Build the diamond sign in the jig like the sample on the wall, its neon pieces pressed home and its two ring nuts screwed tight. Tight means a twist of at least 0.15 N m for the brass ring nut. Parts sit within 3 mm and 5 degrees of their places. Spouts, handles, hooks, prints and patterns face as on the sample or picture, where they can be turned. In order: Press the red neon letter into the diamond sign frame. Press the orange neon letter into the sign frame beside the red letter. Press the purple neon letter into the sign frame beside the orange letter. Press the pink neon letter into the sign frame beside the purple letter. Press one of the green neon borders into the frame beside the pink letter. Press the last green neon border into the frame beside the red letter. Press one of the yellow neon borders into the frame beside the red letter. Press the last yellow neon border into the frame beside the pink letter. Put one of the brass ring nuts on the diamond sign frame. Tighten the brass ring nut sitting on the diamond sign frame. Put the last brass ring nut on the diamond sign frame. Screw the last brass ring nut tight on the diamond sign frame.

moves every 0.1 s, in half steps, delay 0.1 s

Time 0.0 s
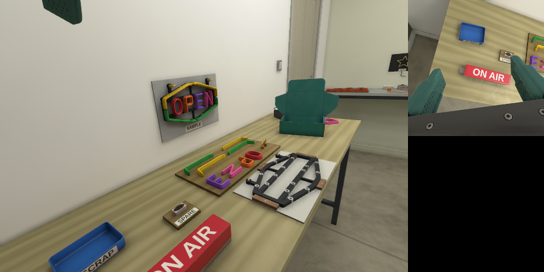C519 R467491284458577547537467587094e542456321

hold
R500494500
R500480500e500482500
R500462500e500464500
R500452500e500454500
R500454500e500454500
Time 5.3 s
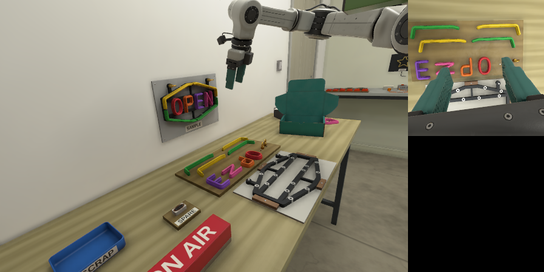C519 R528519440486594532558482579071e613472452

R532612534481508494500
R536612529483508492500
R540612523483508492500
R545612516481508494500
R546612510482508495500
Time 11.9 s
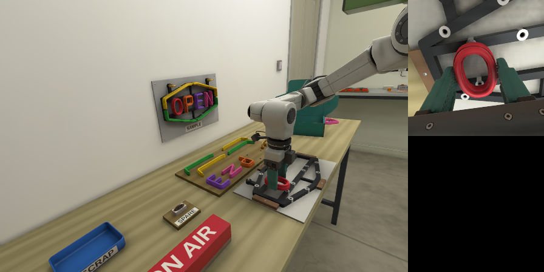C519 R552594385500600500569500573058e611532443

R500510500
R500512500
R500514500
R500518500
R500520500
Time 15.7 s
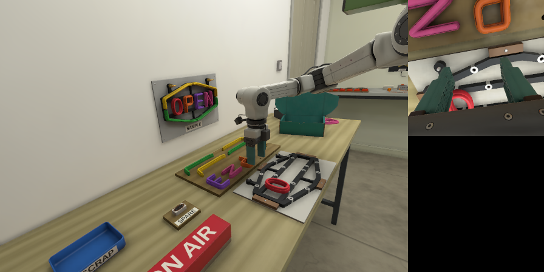C519 R542585413500600500569500573067e616520448

R478518563
R488528532
R495528511
R499518503
R500510500
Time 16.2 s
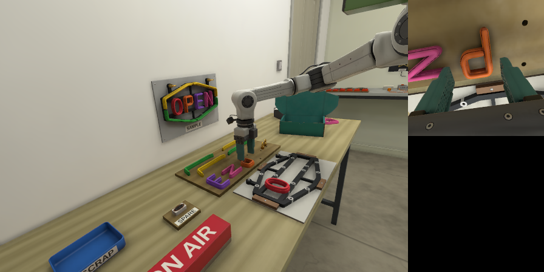C519 R536589431500600500569500573067e615519448

hold
hold
hold
R502506499
R501514497
R501522497
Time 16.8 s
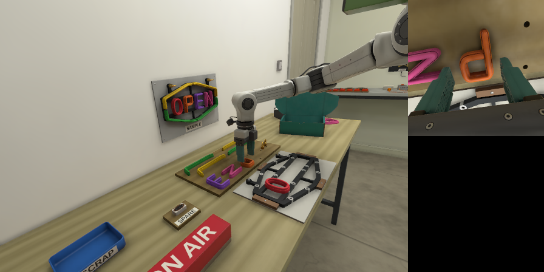C519 R536591431500600500569500573067e616520448

R500524500
R500522500
R500518500500500500460
R500510500500500500460
R500504500500500500460
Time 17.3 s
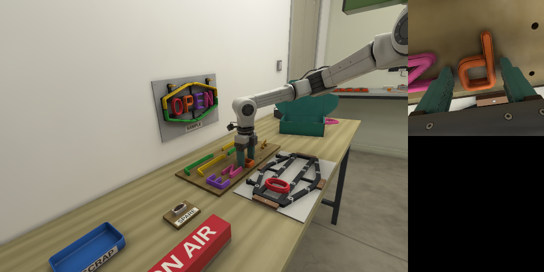C519 R536598431500600500569500573067e615523447

hold
R502500499500500500460
R502500499500500500460
R500500500500500500490
R500500500500500500490
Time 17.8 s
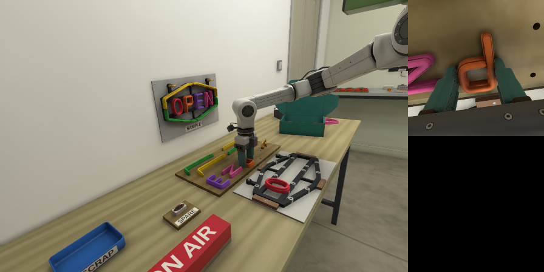C519 R536598431500600500569500573051e615523447

R500500500500500500490
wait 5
R500492500e502504499
R500480500
R500458500
R502440499500498500500
R505442494500484500500
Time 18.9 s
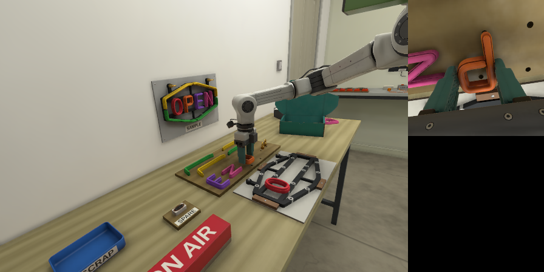C519 R536592431500600500569500573051e616522447

R511454488499464498500
R517474479499438498500
R525490469500416500500
R530498465498402501500
R531500464498396501500e515482504
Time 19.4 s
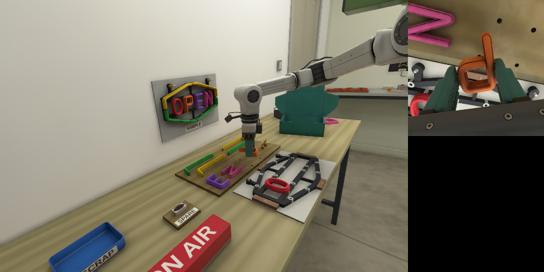C519 R539584426500600500533500595051e617514450

R530500463500394500500e511480505
R532498461500392500500e506474505
R532498461499392498500e507474507
R531498464499394498500
R530500463498394501500
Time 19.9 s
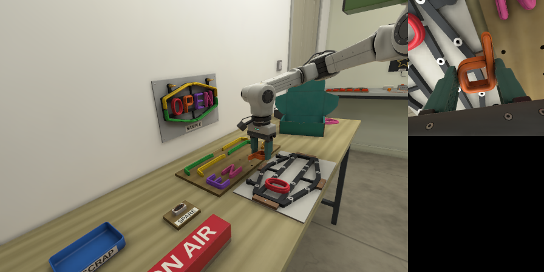C519 R548584416500600500433500574051e620508452

R532500461498394501500
R533498463500394500500
R531498464500392500500e491474501
R531498464499394498500
R531500464499396498500
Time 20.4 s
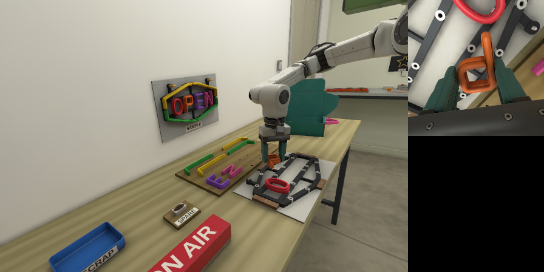C519 R556584407500600500400500496051e619500453

R526504468500408500500
R521510474500426500500
R513526484500452500500
R507540493500476500500
R502536496
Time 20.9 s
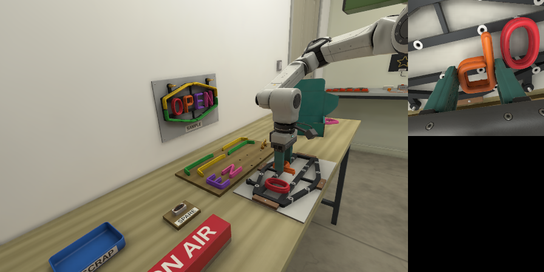C519 R562588399500600500430500428051e615495453

R502524499e503526498
R500510500e504514499
hold
hold
R500500500
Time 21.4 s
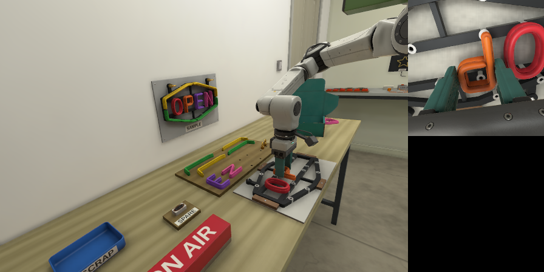C519 R562593399500600500431500428051e615500453

hold
R500502500
R499506503
R499508503499498498500
R500508500
R500508500
R500510500
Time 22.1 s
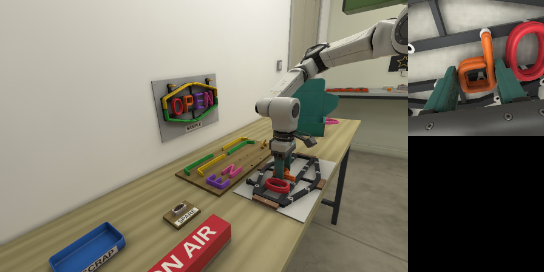C519 R562595400501600500432500427051e614500453

R500512500
R500518500
R500520500
R500520500501500502500
R500522500
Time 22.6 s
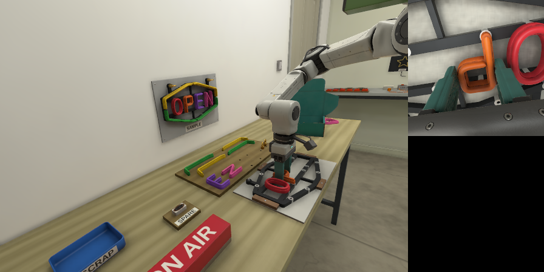C519 R562597400501600499432500427051e614502452

hold
hold
R500514500
R500506500
R500500500
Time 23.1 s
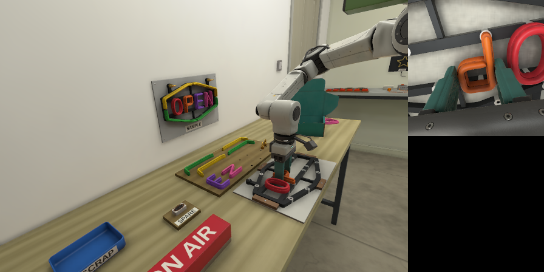C519 R562597400500600500432500427051e614502452

R500494500
R500492500
hold
hold
hold
R500508500
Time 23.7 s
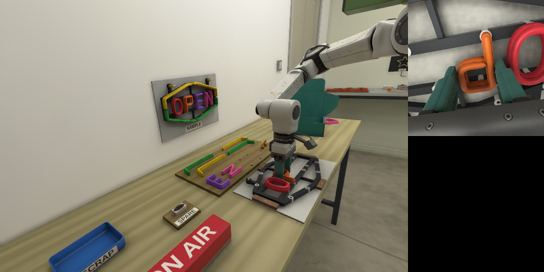C519 R562596400500600500432500427051e614501453

R500514500
R500506500
R500502500500500500510
R500500500500500500507
hold
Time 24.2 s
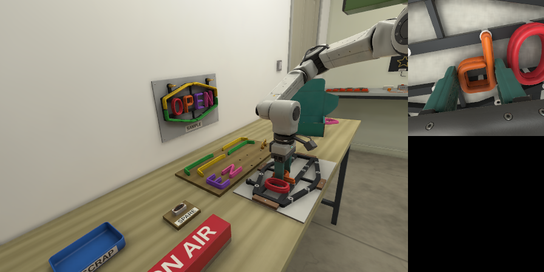C519 R562597400500600500432500427052e614501452

hold
hold
R502492499
R500482500
R498464501500502500500
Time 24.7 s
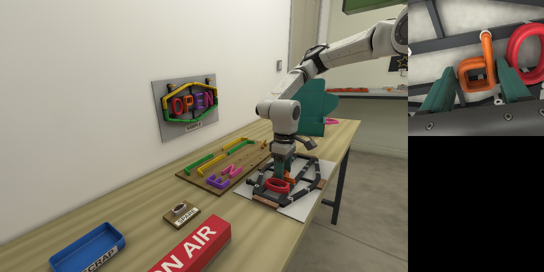C519 R562596400500600500432500427058e614501453

R493450500500506500500e505472504
R473454499499520498500e491486501
R448466502499540498535
R415484500500564500500
R391494499501584502500
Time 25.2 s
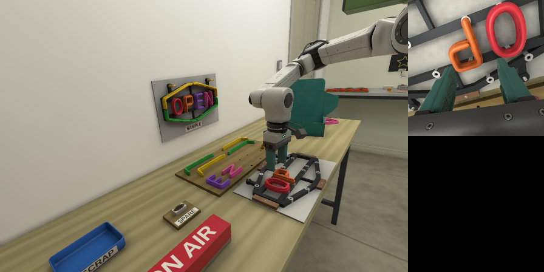C519 R556586400501600499421500438058e612497453

R375500501500596500500
R371500503500600500500
R370502501502602499500
R375502501503600501500e413534460
R387502502501588502500
